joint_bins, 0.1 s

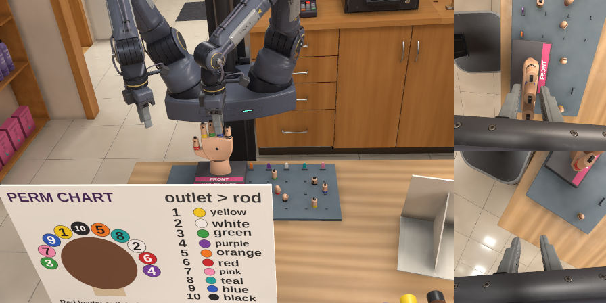R joints -1 12 -2 118 -25 53 75, 371 -250 1012, 0 0 -100, 86 50 0, 28. L joints -27 42 12 96 -28 59 -41, 412 -28 998, -1 1 -100, 99 -11 -1, 28. Torso joints 561. Camera 1580 64 1737, -81 -5 -58, 0 100 -9

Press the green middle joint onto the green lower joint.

125 123 130 132 127 129 130 66 127 121 129 126 130 135 129 66 128
